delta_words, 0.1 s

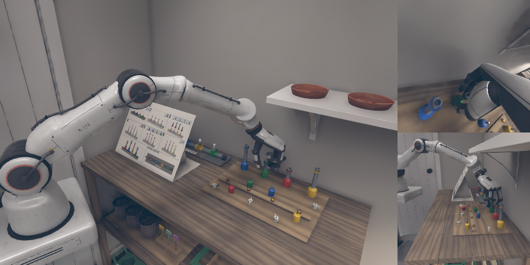R 300 571 926, 0 100 0, 99 0 12, 32, tips 21 40 176, 33 93 178, 9 93 178, -14 57 94, -30 56 84. Base. Camera 639, 1 41 91, 100 -2 0

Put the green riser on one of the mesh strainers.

R right 0 close 10t500505500i500495500m500495500r500500500l500500500 B500500500
